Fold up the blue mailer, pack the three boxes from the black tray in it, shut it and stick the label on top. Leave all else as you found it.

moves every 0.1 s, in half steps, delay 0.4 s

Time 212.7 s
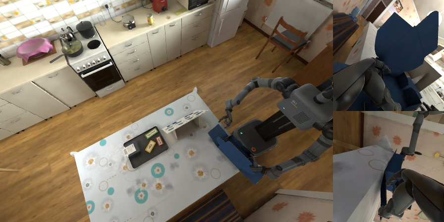C564 R615837376424534444558498419042t517506624i527586625m506544574r487540566e706806474 L649831295455510589588487546057t516507620i527410625m506456575r487460567e775821299

hold
R498502499499500502500 Lt485498498
hold
hold
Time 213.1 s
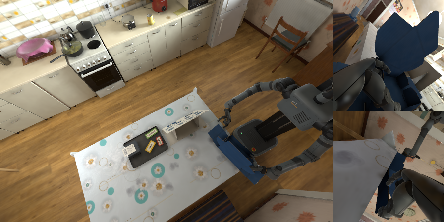C564 R614840378419513443557500418043t517506624i527586625m506544575r487540567e715814466 L649831295455510589588487546056t516506620i527411625m506456575r487460567e775821299

hold
R493502495
R489502491
R481504484 L502518501t485498498
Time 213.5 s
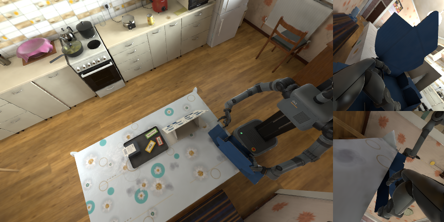C564 R614840378418511443557501418043t517506624i527586625m506544575r487540567e716815464 L649831295455510589588487546055t516505621i527411625m506456575r487460567e775821299

R474504479
R473504476 L501518498
R475504477e470500488 Lt486498498
R481504484 Lt486498498i500499500
